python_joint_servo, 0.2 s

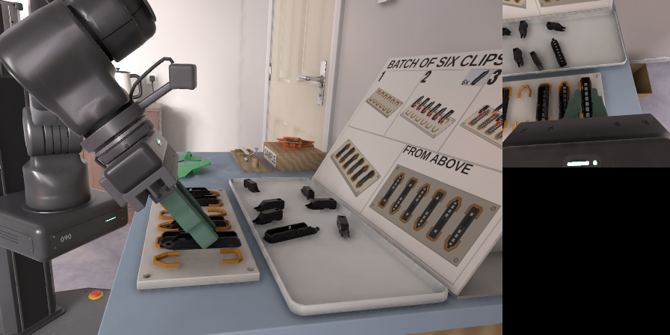R joints 29 45 61 39 63 -81, 662 -249 47, 49 37 -79, 60 -80 0, 18. Torso joints 289. Camera 867 -558 214, -42 87 -24, 89 44 4
arm.servo_j([0.507, 0.782, 1.064, 0.685, 1.095, -1.413])
arm.gripper.move(0.018)
torso.move(0.289)

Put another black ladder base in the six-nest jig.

arm.servo_j([0.511, 0.788, 1.061, 0.687, 1.106, -1.430])
arm.gripper.move(0.000)
